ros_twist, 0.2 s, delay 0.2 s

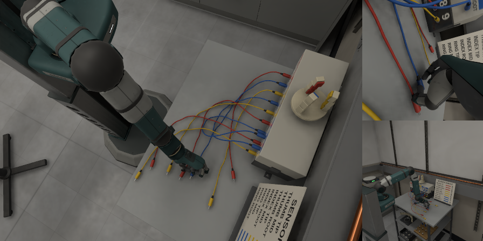R 535 -241 4, 4 -45 -89, 100 10 0, 9, tips 18 30 106, 18 64 108, 7 44 74. Base. Camera 642 -305 945, -22 25 -94, 94 33 -13

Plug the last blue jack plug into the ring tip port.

twist: {linear: {x: -0.001, y: -0.001, z: -0.006}, angular: {x: 0.00, y: 0.00, z: 0.00}}
gripper: {position: 0.003}
thumb: {thumb_x: -0.001, thumb_y: 0.024, thumb_z: 0.001}
index: {index_x: 0.000, index_y: -0.025, index_z: 0.000}
middle: {middle_x: 0.000, middle_y: 0.000, middle_z: 0.000}
cmd_vel: {linear: {x: 0.000, y: 0.000}, angular: {z: 0.00}}
